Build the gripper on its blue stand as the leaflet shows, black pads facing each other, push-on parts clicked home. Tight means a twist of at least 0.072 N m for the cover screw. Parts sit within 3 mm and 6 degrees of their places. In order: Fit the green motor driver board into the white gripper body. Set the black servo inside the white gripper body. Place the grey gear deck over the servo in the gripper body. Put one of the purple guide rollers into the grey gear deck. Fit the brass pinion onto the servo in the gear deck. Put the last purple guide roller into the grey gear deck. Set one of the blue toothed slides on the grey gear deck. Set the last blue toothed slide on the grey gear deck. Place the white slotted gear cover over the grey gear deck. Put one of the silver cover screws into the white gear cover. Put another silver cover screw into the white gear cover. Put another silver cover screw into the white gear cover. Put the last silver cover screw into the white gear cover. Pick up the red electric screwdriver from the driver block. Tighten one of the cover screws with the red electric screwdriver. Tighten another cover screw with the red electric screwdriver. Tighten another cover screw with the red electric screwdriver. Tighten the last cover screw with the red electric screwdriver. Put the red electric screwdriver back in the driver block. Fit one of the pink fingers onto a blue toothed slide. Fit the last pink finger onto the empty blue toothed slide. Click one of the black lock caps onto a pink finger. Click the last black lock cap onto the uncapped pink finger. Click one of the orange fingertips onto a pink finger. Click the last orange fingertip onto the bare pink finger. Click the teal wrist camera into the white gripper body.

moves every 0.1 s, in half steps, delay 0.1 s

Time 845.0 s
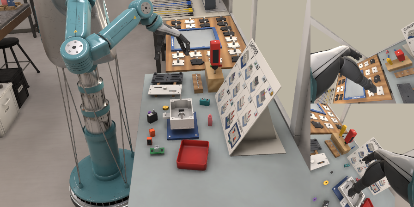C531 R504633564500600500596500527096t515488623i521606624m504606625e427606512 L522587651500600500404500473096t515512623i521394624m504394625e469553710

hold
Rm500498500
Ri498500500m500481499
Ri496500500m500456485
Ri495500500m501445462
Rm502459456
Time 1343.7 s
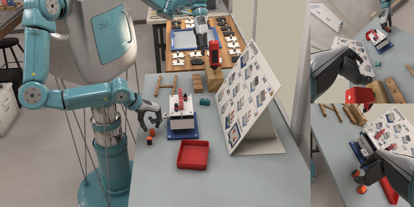C531 R479692526500600500591500541019t515523624i515570626m507544575e388636504 L536647601500600500487500599037t515489624i515418626m506456575e505623685

R501516502
hold
hold
Rt500503500i500495500
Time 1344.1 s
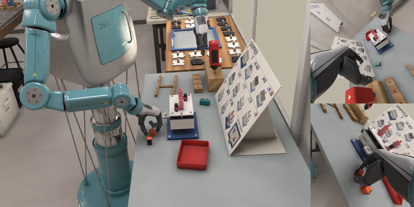C531 R479695526500600500592500540019t515523624i515570626m507544575e388637505 L536647601500600500487500599037t515489624i515418626m506456575e505623685

Rt500506500i500493500
Ri500493500
Rt500505500i501493500
Rt500504500i501493500
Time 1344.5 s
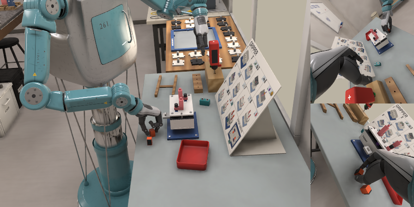C531 R479695526500600500592500540009t515529624i515563626m507544575e388637505 L536647601500600500487500599037t515489624i515418626m506456575e505623685

Rt500504500i501493500
Rt500501500i500497499
Rt501510497i502488496m500500498
Rt502520493i503480491m500500497
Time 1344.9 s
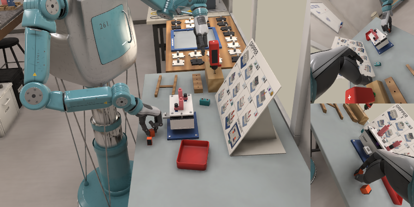C531 R479695526500600500592500540006t515530625i516559626m507544574e388637505 L536647601500600500487500599037t515489624i515418626m506456575e505623685

Rt503527489i505475488m500500497
Rt503525490m500500497
Rt503526490i505474488m500500497
Rm500500497
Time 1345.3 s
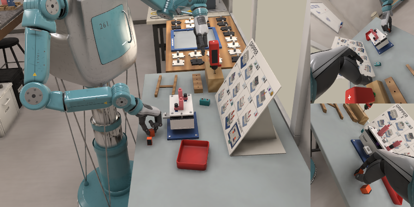C531 R479695526500600500592500540004t515531624i516558625m507544570e388637505 L536647601500600500487500599037t515489624i515418626m506456575e505623685

Rm500500497
hold
R500496500m500500497
R500480500
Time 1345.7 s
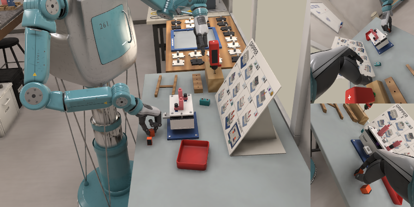C531 R479695526500600500592500540004t515531624i516558625m507544568e388637505 L536647601500600500487500599037t515489624i515418626m506456575e505623685

R500458500m500500497
R504436501499510498500
R509420501499520496500m500501497
R520412504497524497500
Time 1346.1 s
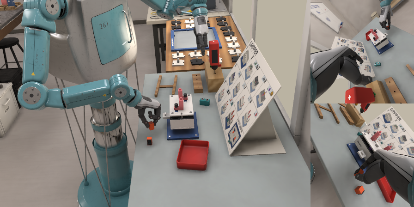C531 R480682526502600499594499533005t515531624i516558625m507544564e387636503 L536647601500600500487500599037t515489624i515418626m506456575e505623685

R533408505498526499500
R546410507498528501500
R555416508500528500500
R562424510501526502500
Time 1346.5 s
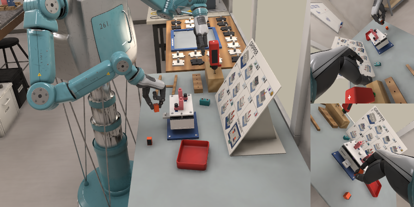C531 R489663528502600498599498514005t515531624i516558625m507545563e399638506 L536647601500600500487500599037t515489624i515418626m506456575e505623685

R566434511501522504500
R568450510501520504500
R565466507501518504500
R554486506501514504500
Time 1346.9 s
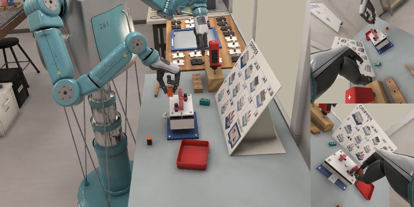C531 R503652529499600499600501498005t515531624i516558625m507545563e419637510 L536647601500600500487500599037t515489624i515418626m506456575e505623685

R544504505501510502500
R526518502502506499500
R511522501502504499500
R502516499
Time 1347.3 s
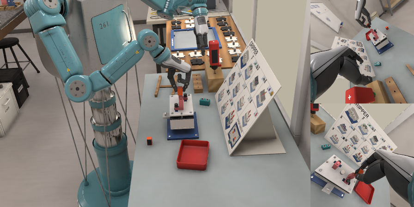C531 R509654530497600500600503493005t515531624i516558625m507545563e424636513 L536647602500600500487500599037t515489624i515418626m506456575e505623685

hold
hold
hold
R500502500500502500500
R502504499499502498500
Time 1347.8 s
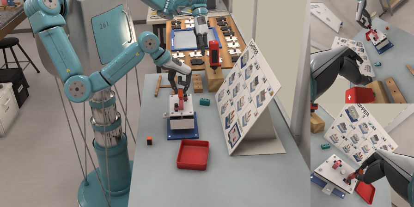C531 R510655530497600500600503492005t515531624i516558625m507545563e424637513 L536647601500600500487500599037t515489624i515418626m506456575e505623685

R502504499
hold
hold
R499502498500502500500
R501502498501502502500
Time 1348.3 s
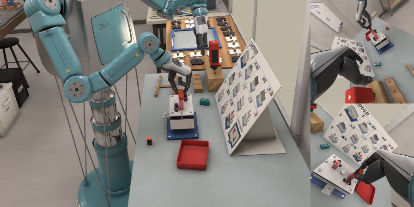C531 R510656530498600500600502491005t515531624i516558625m507545563e423637513 L536647601500600500487500599037t515489624i515418626m506456575e505623685

hold
hold
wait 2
R500502500
R499502502499500498500
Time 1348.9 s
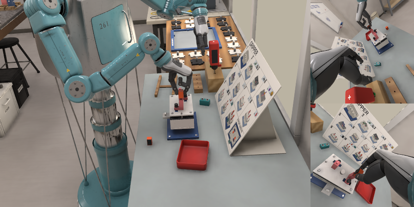C531 R510656529497600501600503491005t515531624i516558625m507545563e423637513 L536647601500600500487500599037t515489624i515418626m506456575e505623685

hold
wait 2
R500502500
hold
R502502499
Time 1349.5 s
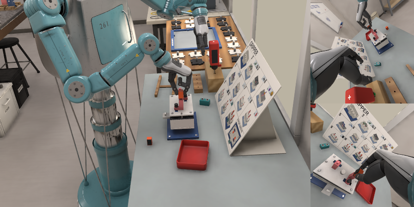C531 R510656530498600500600502491005t515531624i516558625m507545563e423637514 L536647601500600500487500599037t515489624i515418626m506456575e505623685

R502504499
hold
R498504501
Ri504475489
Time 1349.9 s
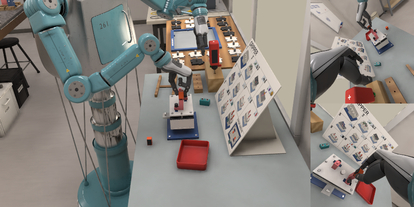C531 R510657530498600500600502491005t515531624i516558625m507545563e423637514 L536647602500600500487500599037t515489624i515418626m506456575e505623685

R500504500
hold
hold
R500506500
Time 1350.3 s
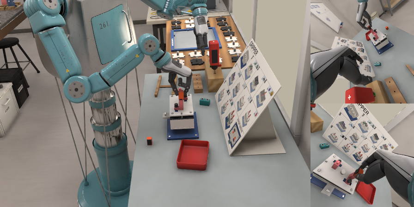C531 R510657530498600500600502491005t515532624i517558626m507545563e423637514 L536647602500600500487500599037t515489624i515418626m506456575e505623685

R500508500
R500510500
R500514500
R498516501
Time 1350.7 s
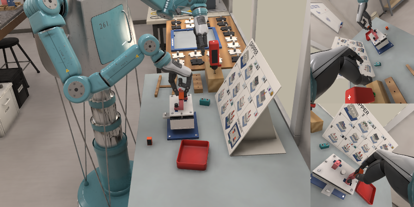C531 R510657530499600500600501491005t515532624i518558626m507545563e423638514 L536647602500600500487500599037t515489624i515418626m506456575e505623685

R498520499t505525490
R499524498
R500528500
hold
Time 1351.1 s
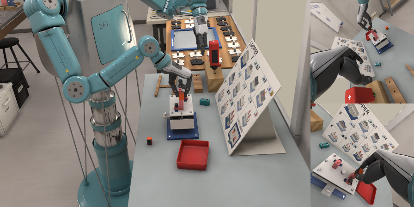C531 R510659530499600500600501491005t515531624i518558626m507545563e422638514 L536647602500600500487500599037t515489624i515418626m506456575e505623685

R498520501t502525491i503474488
hold
hold
R498512499t503520493i503479491
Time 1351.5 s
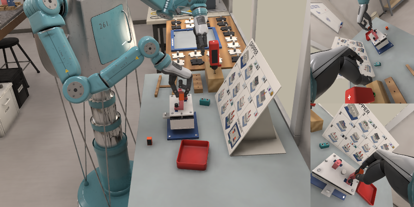C531 R510659530499600500600501491005t514531624i517557626m507545563e422638514 L536647602500600500487500599037t515489624i515418626m506456575e505623685

R498504499t502516495i502483493
R498500499501500502500t502513497i502486495
R499496498t502512497i502488496
R499494498t502511498i502490497
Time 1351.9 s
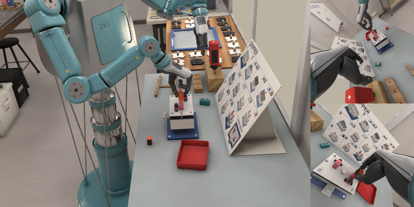C531 R510658530498600501600502491006t514530624i516558626m507545563e422638514 L536647601500600500487500599037t515489624i515418626m506456575e505623685

R500494500t502510498i502491497
Rt501509498
Ri501492497
Rt501508498
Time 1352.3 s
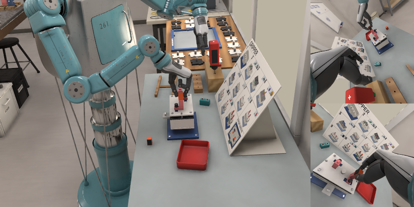C531 R510658530498600501600502491007t514530625i517558626m507545563e422638514 L536647601500600500487500599037t515489624i515418626m506456575e505623685

Rm500500501
Ri501493498
hold
R499500502500496500500m500500501
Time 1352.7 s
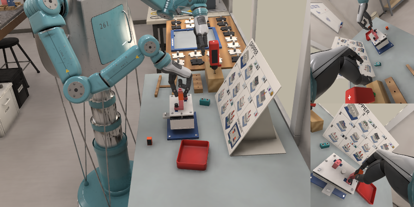C531 R510658530498600501600502491007t514530625i516558626m507545563e422638514 L536647601500600500487500599037t515489624i515418626m506456575e505623685

R499502504500492500500
R499502502
Rt500507498m500499501
R498502501
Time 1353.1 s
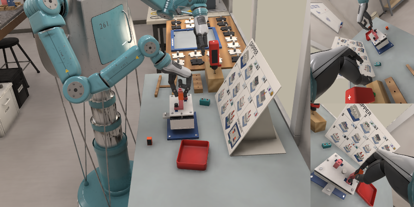C531 R510658530498600500600502494007t514530625i516558626m507545564e422638513 L536647602500600500487500599037t515489624i515418626m506456575e505623685

R500504500t500505499i500495499m500500501
R500504500t500502500i500498500m500501500
Rt500499500i500501500m500501499
hold
Rt501498500i500502500
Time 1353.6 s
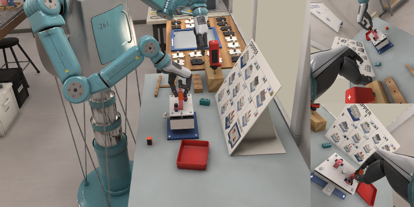C531 R510659530498600500600502494008t514529625i516559626m507545564e422638513 L536647602500600500487500599037t515489624i515418626m506456575e505623685

Rt501497500i500503500
Rt501495500i500507500m500499502
Rt500498500i499506499m499501503
Rt500501500m499499506
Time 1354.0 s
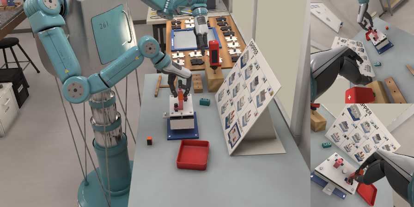C531 R510659530498600500600502494014t515525625i516564626m507545565e422638513 L536647601500600500487500599037t515489624i515418626m506456575e505623685

Rm500500504
Rm500500503
Ri500499500m500500502
Ri500499500m500500502
Rm500500502
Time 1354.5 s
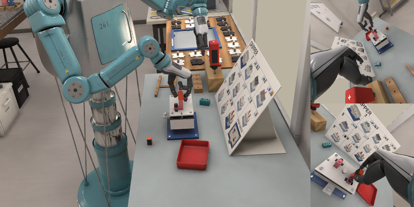C531 R510659530498600500600502494014t515527625i515567625m506544571e422638513 L536647601500600500487500599037t515489624i515418626m506456575e505623685

Rm500500502
R500496500
R500478500m500500502
R500460500t501498500i500503500
R493462492t501497500i500504500m500499501
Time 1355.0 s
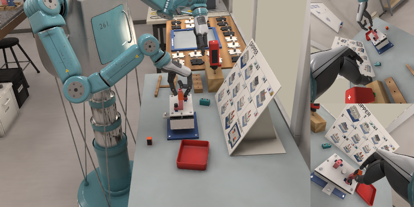C531 R510654530498600500600502494014t515526625i515567625m506544573e423637513 L536647601500600500487500599037t515489624i515418626m506456575e505623685

R483474480m500499501
R468498464500498500500t500498500
R452524454
R437548452
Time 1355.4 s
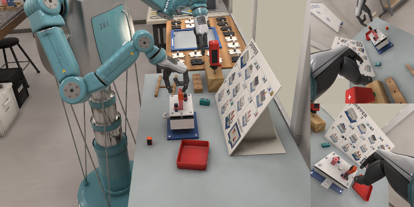C531 R503654523498600500600502495018t515524625i515570625m507543574e417637508 L536647601500600500487500599037t515489624i515418626m506456575e505623685

R428564455500498500500
R426574462
R428578470499498498500
R433580479
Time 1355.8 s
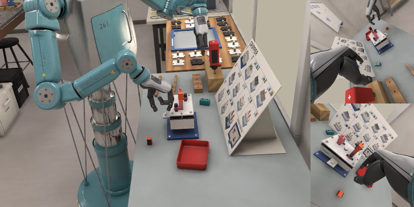C531 R488669516499600500600501496018t515523625i515570625m507543574e395638506 L536647601500600500487500599037t515489624i515418626m506456575e505623685

R439578485
R456572493
R470564497499500498500
R485552498
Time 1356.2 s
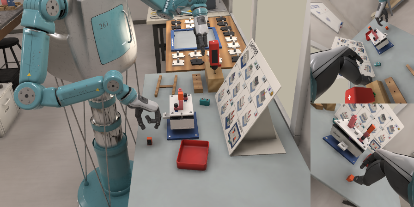C531 R477684514500600500600500497018t515523625i515570625m507543574e381637508 L536647601500600500487500599037t515489624i515418626m506456575e505623685

R494538500
R500520500
hold
hold
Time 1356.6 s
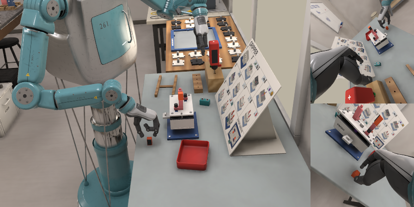C531 R477689514500600500600500497018t515523625i515570625m507543574e381638509 L536647601500600500487500599037t515489624i515418626m506456575e505623685

hold
R500518500500504500500
R502534499500506500500
R502530501
R500516500500502500500
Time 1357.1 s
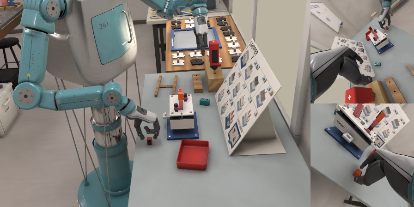C531 R477693514500600500600500494018t515523625i515570625m507543574e381639511 L536647601500600500487500599037t515489624i515418626m506456575e505623685

R500506500
hold
hold
R500500500t500504500i500498500
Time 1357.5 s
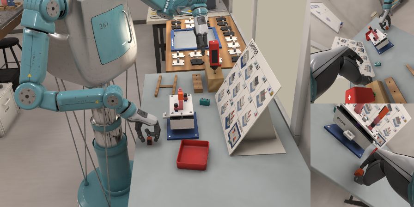C531 R477695514500600500600500494018t515523625i515570625m507543574e381639512 L536647601500600500487500599037t515489624i515418626m506456575e505623685

Rt500506500i500496500
Rt500506500i500496500
Rt500506500i500496500
Rt500505500i500496500
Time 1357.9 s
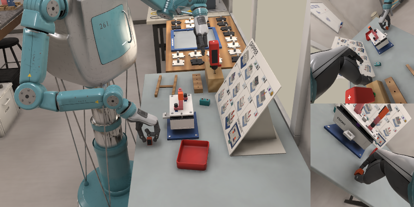C531 R477695514500600500600500494010t516530625i516566625m507543574e381639512 L536647601500600500487500599037t515489624i515418626m506456575e505623685

Rt500505500i500495500
Rt500505500i500495500
Rt500501500i500499500
Rt500510497i501491497m500500499
Rt502519492i503482493m500500497
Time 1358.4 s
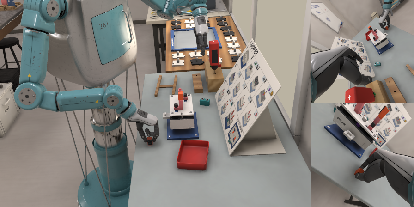C531 R477695514500600500600500494005t516533625i515563626m507543574e381639512 L536647602500600500487500599037t515489624i515418626m506456575e505623685

Rt502526489i504475490
Rm500500497
Rm500500497
Rm500500497
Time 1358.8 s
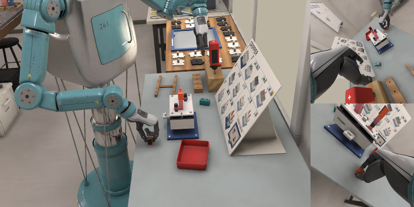C531 R477695514500600500600500494002t515535624i515562625m507543571e381639512 L536647601500600500487500599037t515489624i515418626m506456575e505623685

Rm500500497
R500496500
R500480500t503524490i504476490m500500497
R500462500
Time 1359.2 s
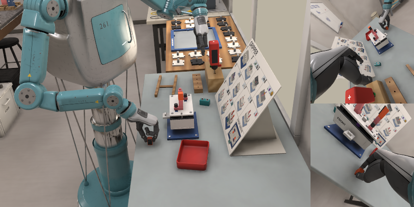C531 R477694514500600500600500494002t515535624i516562625m507544568e381639511 L536647601500600500487500599037t515489624i515418626m506456575e505623685

R502452508m500500497
R507450515e506502505
R516444531m500501498
R524438549502500499500
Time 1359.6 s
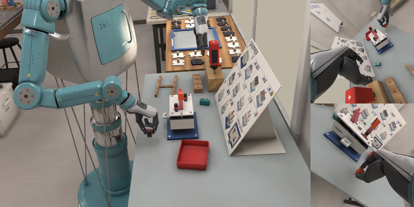C531 R478685515500600500600500493002t515535624i516562625m507544565e381639511 L536647601500600500487500599037t515489624i515418626m506456575e505623685

R531434561
R540432563501500498500
R547432565
R551434564
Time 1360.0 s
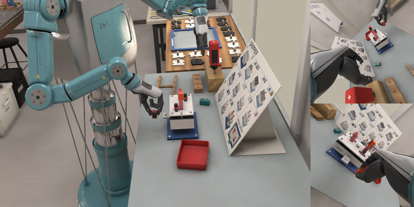C531 R486670529502600501600498493003t515535624i516562625m507545564e395643517 L536647601500600500487500599037t515489624i515418626m506456575e505623685

R557438562500498500500
R558444560
R558452551e588488508
R555462542e581476485
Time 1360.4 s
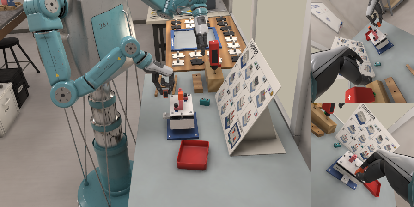C531 R498657541502600501600498494003t515535624i516562625m507545564e415643521 L536647601500600500487500599037t515489624i515418626m506456575e505623685

R548476533499498498500e565472480
R539490526e547476483
R526506515e525484486
R512518507e505492488
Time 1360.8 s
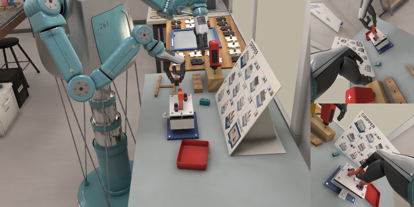C531 R508653548502600500600498495003t515535624i516562625m507545564e426638518 L536647601500600500487500599037t515489624i515418626m506456575e505623685

R502516501500500500500e498498492
hold
hold
hold
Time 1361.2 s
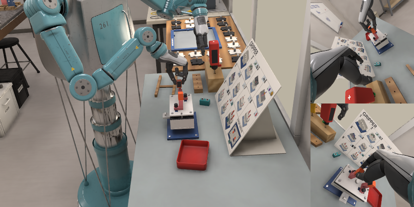C531 R509655548502600500600498495003t515535624i516562625m507545564e426638517 L536647602500600500487500599037t515489624i515418626m506456575e505623685

R501502498499500496500
R501504498498500492500
R500504500
hold
hold
